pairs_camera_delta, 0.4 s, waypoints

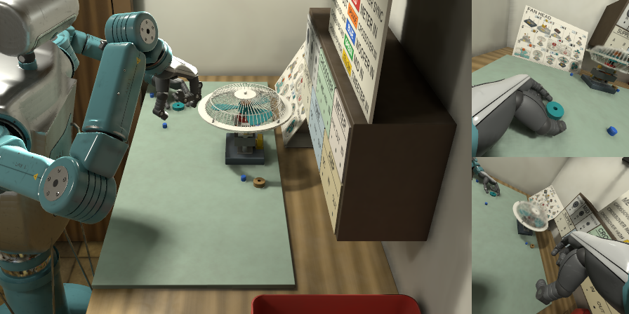R -114 -93 1108, -1 84 55, 71 -38 60, 40, tips 15 9 115, 15 84 117, 6 44 74. L -192 -174 1822, 23 88 -43, -96 14 -23, 33, tips 16 -13 125, 15 -80 126, 6 -44 74. Base. Camera 1671, 1 -84 -54

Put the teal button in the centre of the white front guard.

R: position x=+0 y=+0 z=+0 grip=-1 thumb thumb_x=+0 thumb_y=+0 thumb_z=+0 middle middle_x=+0 middle_y=+0 middle_z=+0 | L: position x=+1 y=+1 z=+0 rotation rx=+0.0 ry=-0.3 rz=-0.2 grip=-8 thumb thumb_x=-1 thumb_y=-5 thumb_z=+0 index index_x=+0 index_y=+6 index_z=+0 middle middle_x=+0 middle_y=+0 middle_z=+0 | base forward=+0 left=+0 turn_left=+0.0
